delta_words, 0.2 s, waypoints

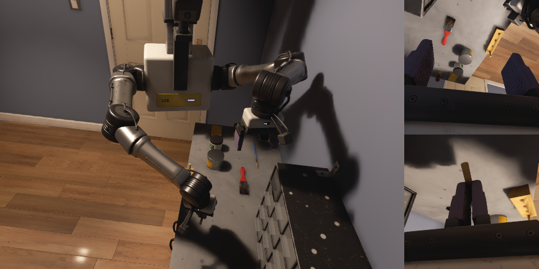R 65 739 508, 21 95 22, -93 13 34, 6. L 190 443 542, 0 100 0, -99 0 -17, 94. Base. Camera 817, 5 62 78, 100 -8 0

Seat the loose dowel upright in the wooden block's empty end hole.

R left 6 up 13 away 13 tipaway 7 cw 5 tipright 4 close 6 L right 0 B500500500
